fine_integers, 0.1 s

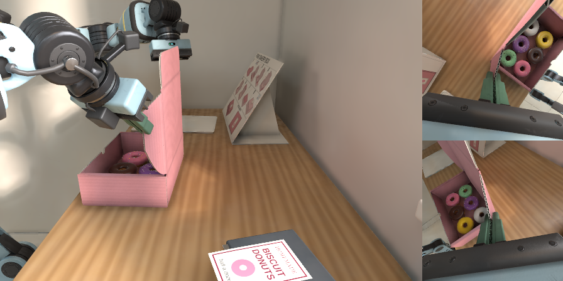R 605 -199 198, 35 64 -69, 88 -47 1, 2. L 631 153 213, 14 -33 -93, -93 -36 -1, 2. Base. Camera 714 -726 368, 2 94 -35, 100 -2 0
60461,-19888,19845,-21955,-13285,-9534,205,63053,15329,21328,23977,-16467,4538,206,0,0,0

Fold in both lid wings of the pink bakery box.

59301,-19335,19735,-23260,-11752,-10319,0,62071,15018,21221,25403,-14560,5082,25,8,-2,1
